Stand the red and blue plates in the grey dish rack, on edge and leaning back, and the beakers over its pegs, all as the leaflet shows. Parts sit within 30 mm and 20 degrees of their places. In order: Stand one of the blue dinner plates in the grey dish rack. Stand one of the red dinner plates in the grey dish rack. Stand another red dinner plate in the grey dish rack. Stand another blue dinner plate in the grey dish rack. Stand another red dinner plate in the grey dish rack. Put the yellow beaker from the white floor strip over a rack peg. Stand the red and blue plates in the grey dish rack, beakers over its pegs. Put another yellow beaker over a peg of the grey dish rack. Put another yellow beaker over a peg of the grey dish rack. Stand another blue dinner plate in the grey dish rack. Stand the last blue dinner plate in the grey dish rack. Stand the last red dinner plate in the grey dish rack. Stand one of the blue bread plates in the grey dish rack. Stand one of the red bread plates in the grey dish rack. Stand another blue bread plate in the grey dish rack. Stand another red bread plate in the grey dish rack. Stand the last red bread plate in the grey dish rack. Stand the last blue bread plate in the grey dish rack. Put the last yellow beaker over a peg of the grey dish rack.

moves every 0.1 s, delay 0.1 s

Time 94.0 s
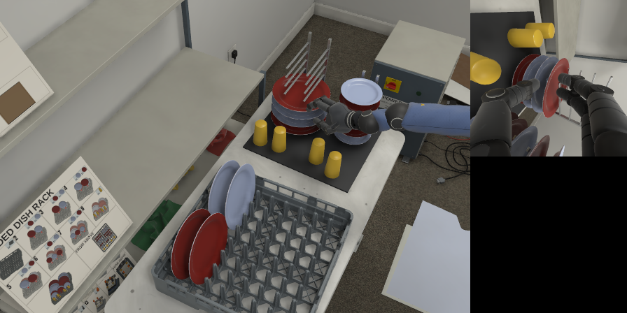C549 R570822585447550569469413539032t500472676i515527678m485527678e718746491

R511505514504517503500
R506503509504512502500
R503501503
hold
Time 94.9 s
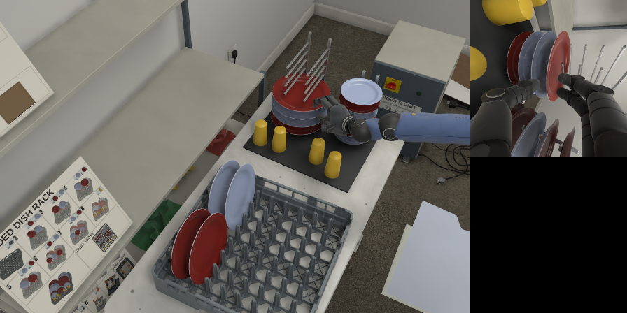C549 R575825592462544581482410540032t500472676i515527678m485527678e714751492

R499498499
hold
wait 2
R497500502t500504500i500496500m500494500
R495503507
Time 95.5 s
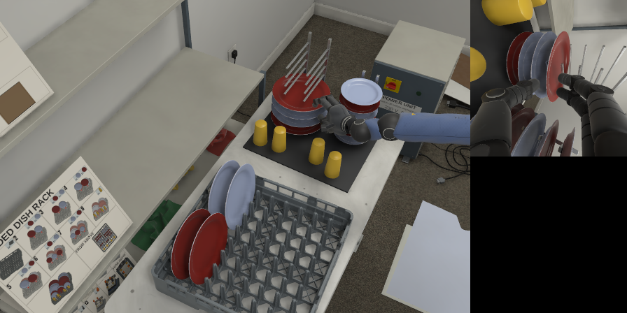C549 R574825592462544581482410540032t500472676i515527678m485527678e714751493

R493505511t500504500i500496500m500494499
R494505513t500504500i500496500m500494499
R494504512t500504500i500496500m500495500
R495504510t500504500i500496500m500496500e487503504
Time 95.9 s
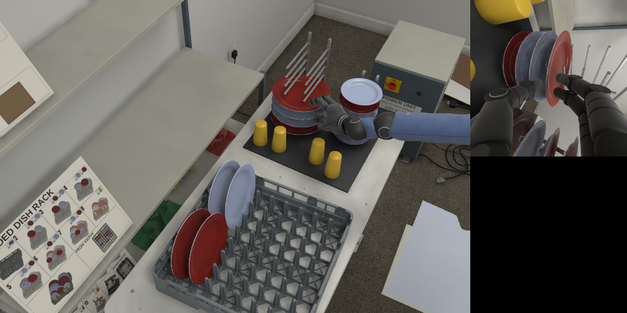C549 R572827597462544581482410540021t500477676i515522678m485520678e710753494

R496502507t500504500i500496500m500496500
R498500504t500504500i500496500m500495500
R499499501t500504500i500496500
Rt500504500i500496500m500496500
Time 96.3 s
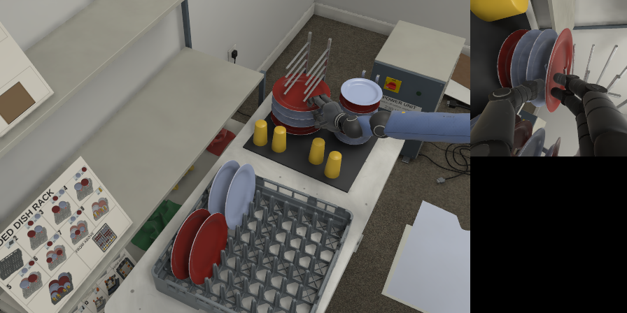C549 R570829600462544581482410540011t500482676i515517678m485514678e706754495

Rt500504500i500495500m500495500
Rt500499500i500495500m500495500
Ri500495500m500499500
Ri500495500
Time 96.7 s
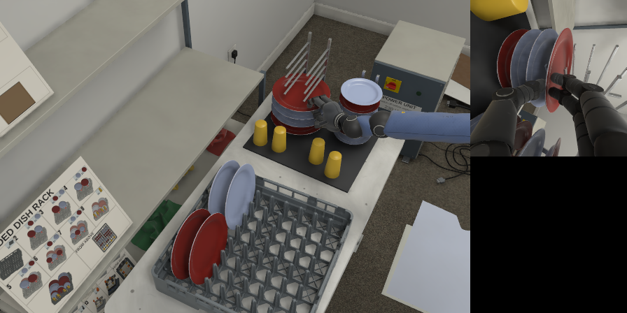C549 R570829601462544581482410540003t500485677i515512678m485510678e706754495

Rt500505498i500498499m500495498
Rt500515494i500491495m500488495
Rt500523489i500484491m500481491
Rt500524488i500482491m500480490
Rm500480490
hold
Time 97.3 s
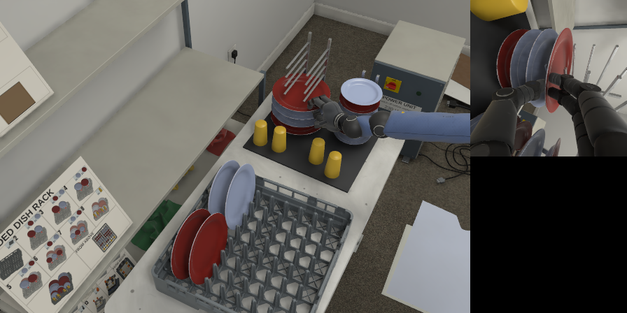C549 R570829601462544581482410539000t500487675i515508677m485508678e706754495

hold
hold
R501498498
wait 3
R499493488
